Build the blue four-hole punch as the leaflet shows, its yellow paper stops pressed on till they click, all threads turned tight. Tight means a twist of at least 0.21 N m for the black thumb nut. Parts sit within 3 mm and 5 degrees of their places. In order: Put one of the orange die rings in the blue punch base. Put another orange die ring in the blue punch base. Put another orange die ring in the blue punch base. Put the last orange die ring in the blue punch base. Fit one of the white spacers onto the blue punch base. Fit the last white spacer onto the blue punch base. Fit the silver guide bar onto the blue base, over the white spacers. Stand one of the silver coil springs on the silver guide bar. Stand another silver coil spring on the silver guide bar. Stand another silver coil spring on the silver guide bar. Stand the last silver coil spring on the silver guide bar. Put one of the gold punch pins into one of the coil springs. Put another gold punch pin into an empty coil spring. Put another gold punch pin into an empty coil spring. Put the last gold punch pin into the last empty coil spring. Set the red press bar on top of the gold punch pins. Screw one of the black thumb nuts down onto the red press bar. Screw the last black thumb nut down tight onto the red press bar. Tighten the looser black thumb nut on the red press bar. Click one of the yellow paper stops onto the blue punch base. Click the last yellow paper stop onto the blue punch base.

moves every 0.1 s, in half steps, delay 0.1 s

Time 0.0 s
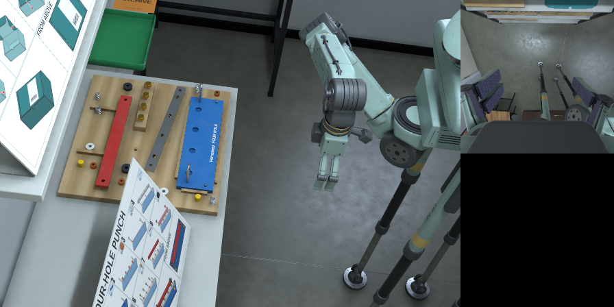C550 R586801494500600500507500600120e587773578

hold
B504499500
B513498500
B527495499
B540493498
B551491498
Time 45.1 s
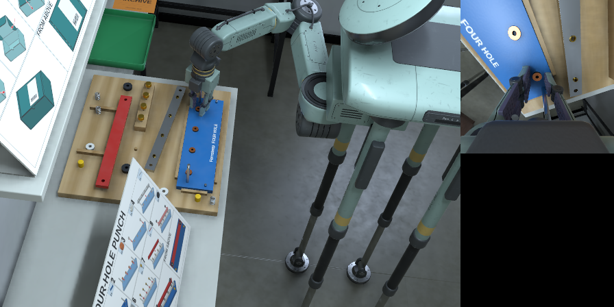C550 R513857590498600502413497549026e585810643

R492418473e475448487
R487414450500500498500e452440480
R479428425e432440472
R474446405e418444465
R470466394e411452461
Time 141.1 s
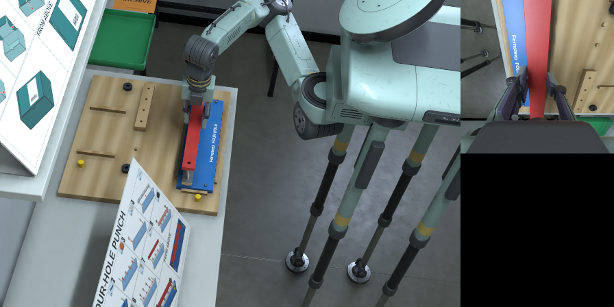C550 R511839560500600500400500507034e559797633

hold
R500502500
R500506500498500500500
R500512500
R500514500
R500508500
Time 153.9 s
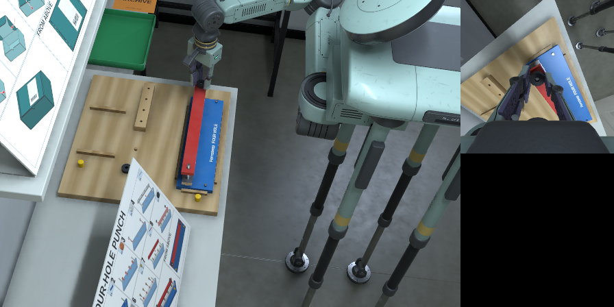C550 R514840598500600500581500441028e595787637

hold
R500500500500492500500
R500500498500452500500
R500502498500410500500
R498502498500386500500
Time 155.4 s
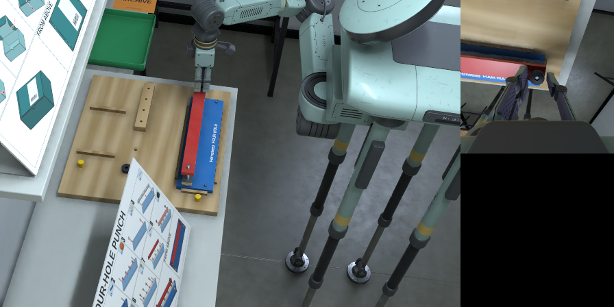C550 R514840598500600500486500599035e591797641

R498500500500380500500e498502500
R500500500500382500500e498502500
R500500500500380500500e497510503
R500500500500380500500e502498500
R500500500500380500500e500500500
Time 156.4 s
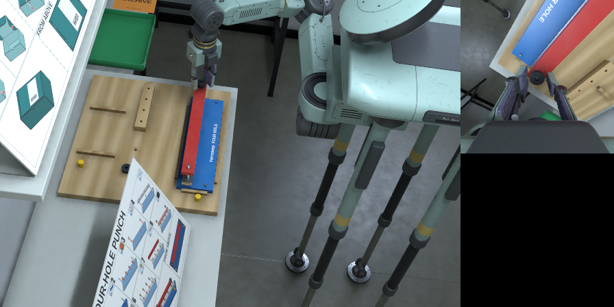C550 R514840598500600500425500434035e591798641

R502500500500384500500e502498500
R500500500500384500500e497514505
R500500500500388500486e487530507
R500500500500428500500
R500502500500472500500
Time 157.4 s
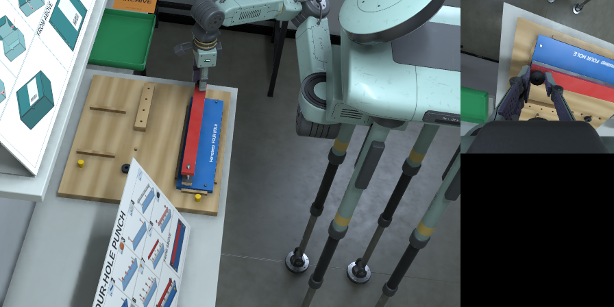C550 R514840598500600500522500402026e589802642

R500500500500508500500
R500500500500548500494e509476494
R500500500500594500500e518456490
R500500500500616500500e521446485
R500500500500622500500e520442481
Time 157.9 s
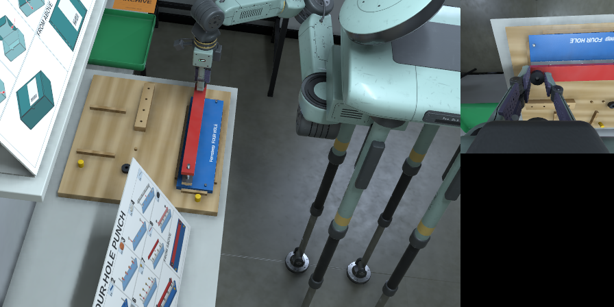C550 R514840598500600500477500403025e591798641

R500500500500620500500
R500500500500622500500e510472490
R500500500500622500500e500498500
R500500500500622500500
R500500500500620500500e500500500
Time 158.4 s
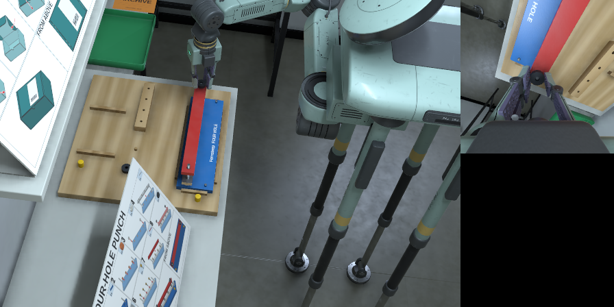C550 R514840598500600500406500465025e594789638

R500500500500624500500e497510503
R500500500500622500500e500502500
R500500500500624500500e500500500
R500500500500624500500e500504502
R500500500500622500500e500500500
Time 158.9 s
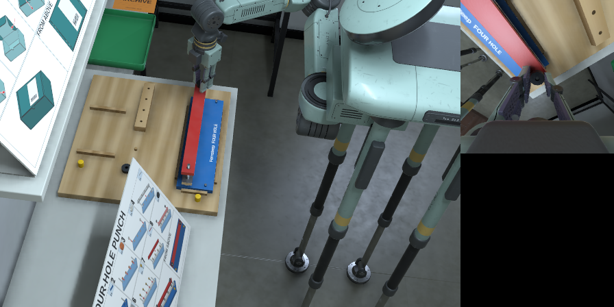C550 R514840598500600500434500575025e594789638

R500500500500620500500e500500500
R500500500500622500500e500500500
R500500500500620500500e500500500
R500500500500622500500e500500500
R500500500500620500500e502498500
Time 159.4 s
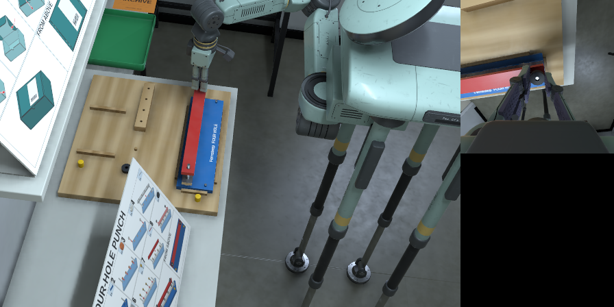C550 R514840598500600500535500594025e594789638

R500500500500624500500e500502502
R500500500500624500500e500500500
R500500500500620500500e502498500
R500500500500622500500e500504502
R500500500500620500500
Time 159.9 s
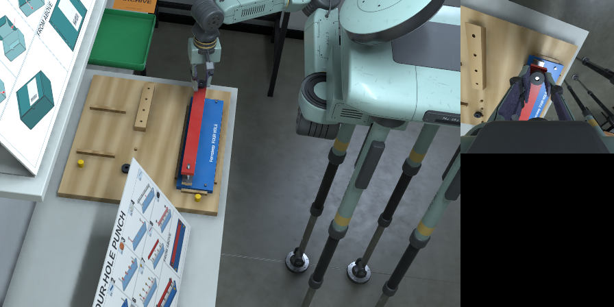C550 R514840598500600500599500512025e594789638

R500500500500622500500e502494498
R502500500500614500500
R500500500500572500500
R500500500500530500500
hold
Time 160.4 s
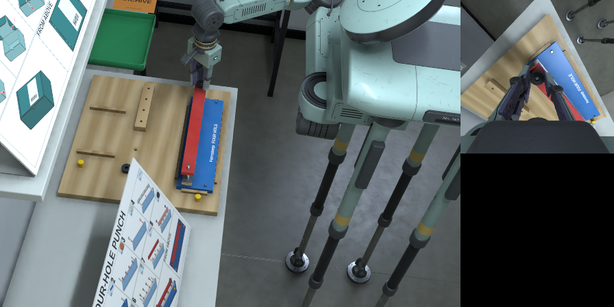C550 R514840598500600500574500433025e595786636

hold
R500500500500500500510
hold
hold
hold
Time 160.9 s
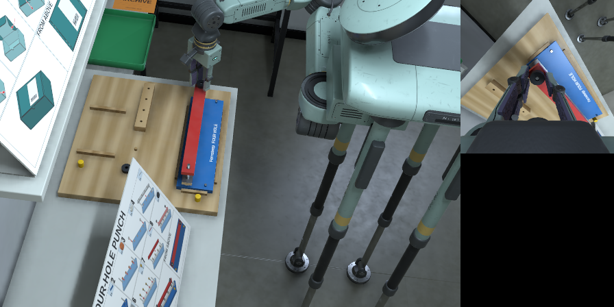C550 R514840598500600500572500431031e595785636

R502500500500490500500
R502500500500450500500
R500500500500408500500
R498500500500386500500
R500500500502378500500e477556517
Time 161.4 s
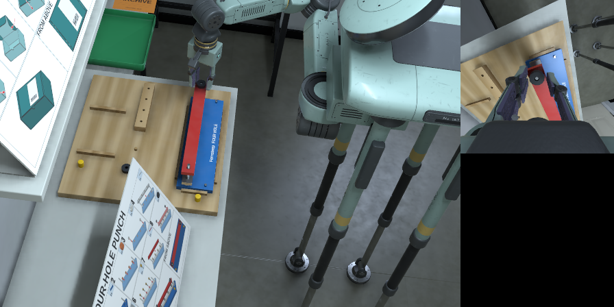C550 R514840598500600500595500468036e594791638

R500500500502378500500e487526507
R500500500500380500500e495512503
R500500500500378500500e502496500
R500502500500380500500e498498498
R500500500500380500500e498498498
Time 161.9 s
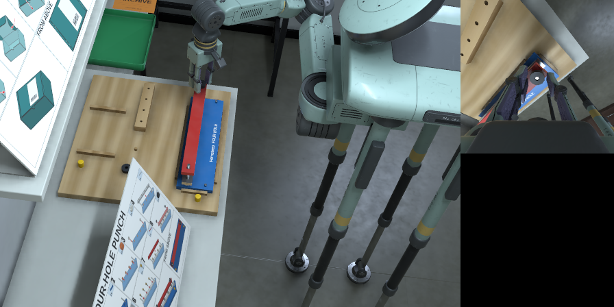C550 R514840598500600500571500570036e591798641

R498500500500380500500e500498500
R500500502500380500500e498502500
R500500500500380500500e500496498
R500500500500376500500e498502500
R500500500500378500500e498498498
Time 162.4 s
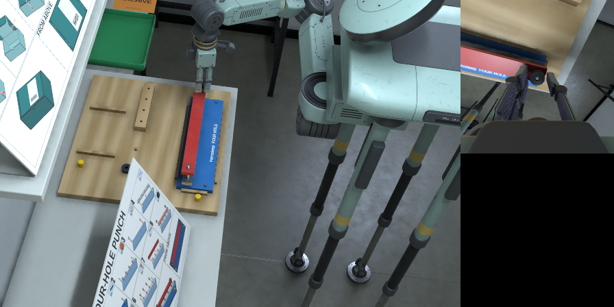C550 R514840598500600500472500596036e591798641

R500500500500376500500e500500500
R500500500500378500500e500500500
R500500500500380500500e502496500
R500500500500378500500e498502500
R500500500500378500500e502496500
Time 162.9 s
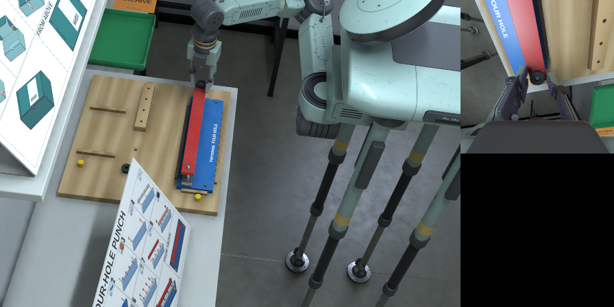C550 R514840598500600500402500517036e591798641

R500500498500380500500e498502500
R500500500500380500500e500500500
R500500500500376500500e502498500
R500500500500380500500e498502500
R500500500500380500500e502498500
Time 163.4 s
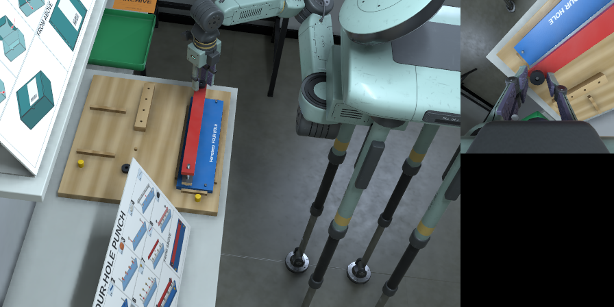C550 R514840598500600500439500421036e591798641

R500500500498376500500e498510502
R500500500500386500486
R500500500500426500500e489526507
hold
R500500500500496500500
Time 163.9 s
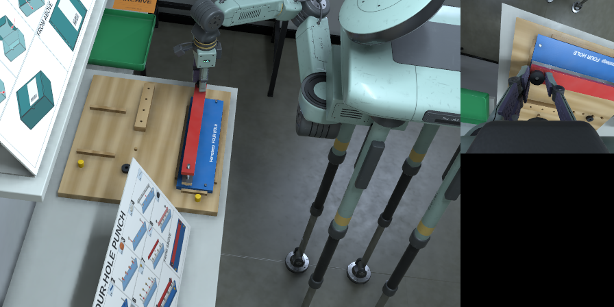C550 R514840598500600500521500402026e589802642

hold
hold
R500500500500508500494
R500500500500548500500
R500500500500594500500e518458490
R500500500500618500500
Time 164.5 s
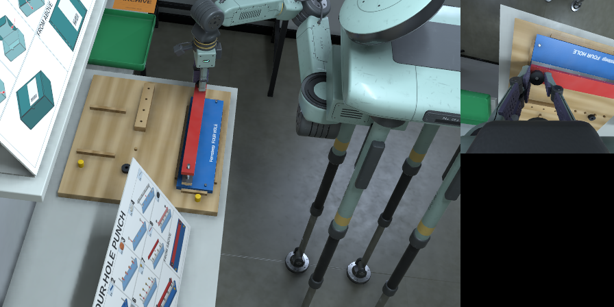C550 R514840598500600500516500401026e590801642

R500500500500620500500e522442481
R500500500500622500500e517454484
R500500500500622500500e510472490
R500500500500622500500e502494498
R500500500500622500500e500500500
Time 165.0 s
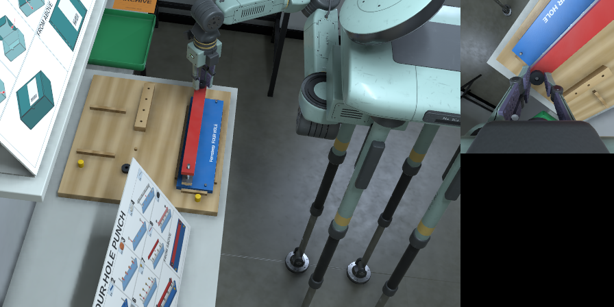C550 R513840598500600500417500445026e594789638

R500500500500620500500e498502500
R500500500500622500500e498502500
R500500500500622500500e500500500
R500500500500622500500e498502500
R500500500500620500500e500500500
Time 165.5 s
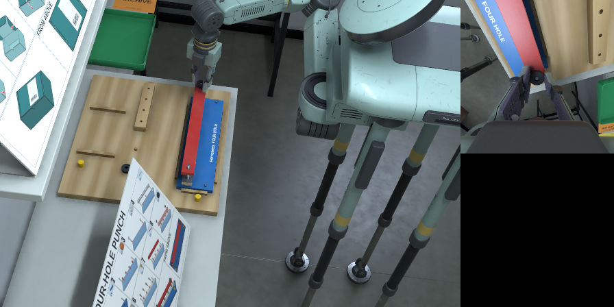C550 R513841598500600500413500550026e594789638

R500500500500622500500e502496500
R500500500500622500500e502498500
R500500500500620500500e500500500
R500500500500624500500e500500500
R500500500500624500500e500502502
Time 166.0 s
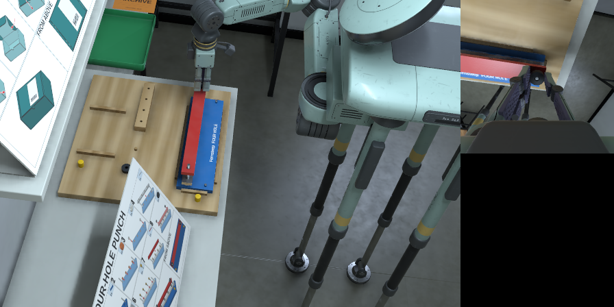C550 R514841598500600500503500600026e594789638

R500500500500622500500e500500500
R500500500500620500500e502502502
R500500500500622500500e502500500
R500500500500622500500e502498500
R500500500500620500500e498506502
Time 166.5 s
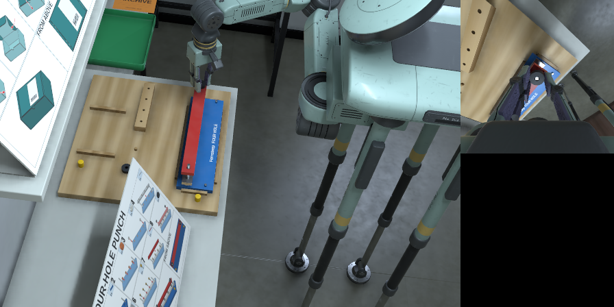C550 R514841598500600500591500542026e594789638

R500500500500620500500
R500500500502624500500e505486495
R500500500502612500500e503484493
R500500500500572500500
R500500500500530500500
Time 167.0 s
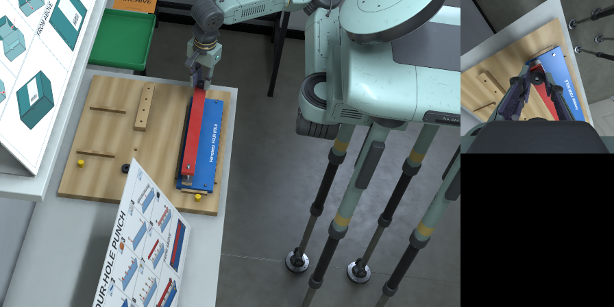C550 R514841598500600500581500441026e595787637

hold
hold
R500500500500498500510
hold
R500500500500500500500
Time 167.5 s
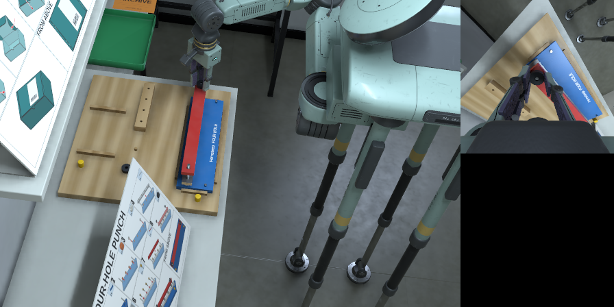C550 R514841598500600500572500431026e595786636

hold
R500500500500492500500
R500500500500452500500
R500500500500410500500
R500500500500388500500e482554520
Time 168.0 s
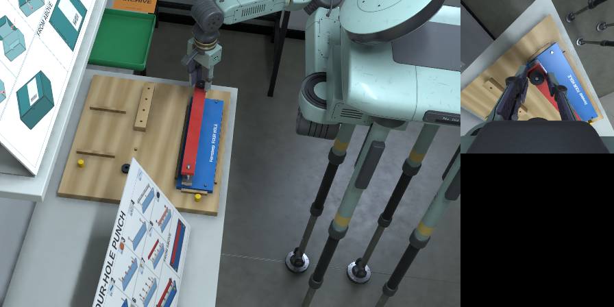C550 R514841598500600500581500441036e594788637

R500500502500384500500
R500500500500382500500e490526509
R500502500500382500500e497510503
R500500500502382500500e500494498
R500500500500382500500e496506501
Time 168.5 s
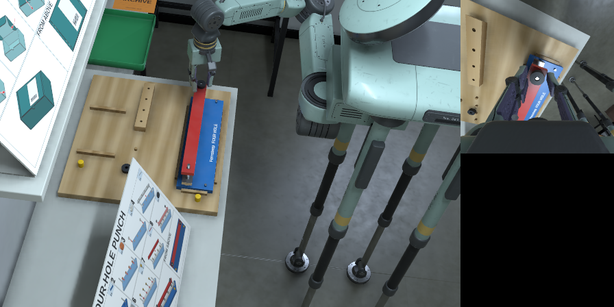C550 R514841598500600500592500539036e591798641

R500500500500382500500e500500500
R500500502500382500500e500502500
R500498502500384500500e500496498
R498500500500384500500e502492498
R500500500500382500500e498502500
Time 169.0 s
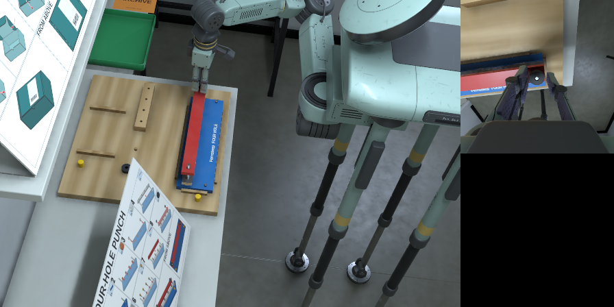C550 R514841598500600500512500599036e591798641

R500500500500380500500e502496500
R500500500500384500500e496506501
R500500500500384500500e500500500
R500502498500382500500e496506501
R500500500500382500500e500494498
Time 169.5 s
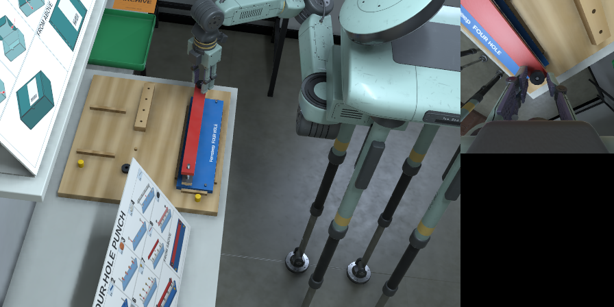C550 R514841598500600500419500559036e591798641

R500500500500384500500e502496500
R500498500500386500500e500498500
R500500498500384500500e502496500
R500500500500380500500e498504500
R500500500500384500500e500502500
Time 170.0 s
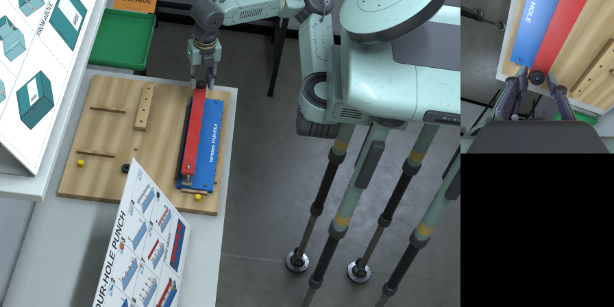C550 R514841598500600500405500468036e591797641

R500500500500392500486e498508502
R500500500500430500500
R500500500500472500500
hold
R500500500500500500500
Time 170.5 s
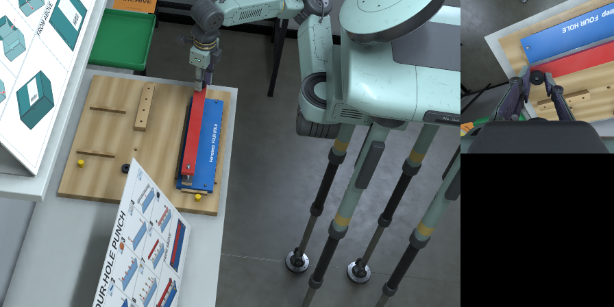C550 R513841598500600500461500408026e590800641

hold
R500500500500508500494e503490497
R500500500500546500500e513472493
R500500500500590500500
R500500502500614500500e521448483
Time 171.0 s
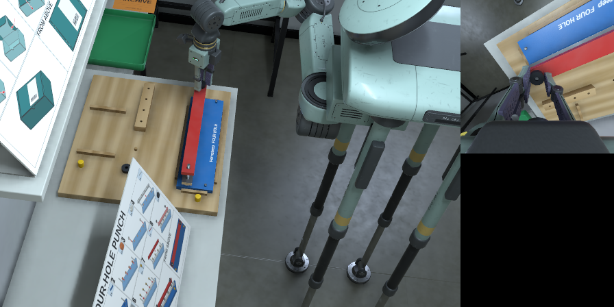C550 R513841598500600500441500419026e591797641

R500500502500616500500
R500500500500616500500e508474490
R500500500500618500500e500498498
R500500500500618500500e500502500
R502500500500620500500e500504502
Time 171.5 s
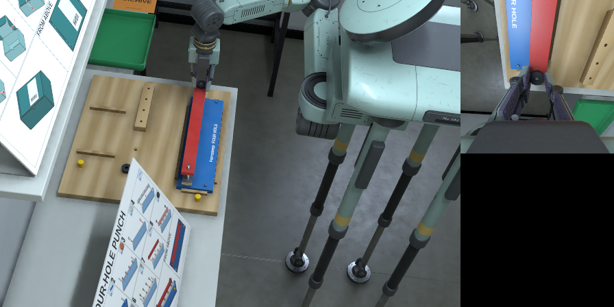C550 R513841598500600500400500499026e594789638

R502500500500616500500e498502500
R502500500500618500500e500498500
R502500500500616500500e498502500
R502500500500616500500e502494498
R500500500500616500500e500500500
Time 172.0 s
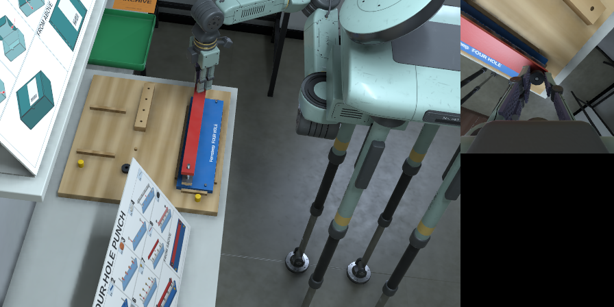C550 R513841598500600500460500592026e594789638

R500500500500618500500e498506502
R500500500500616500500e500500500
R500500500500618500500e500500500
R500500500500616500500e502496498
R500500500500618500500e500502500
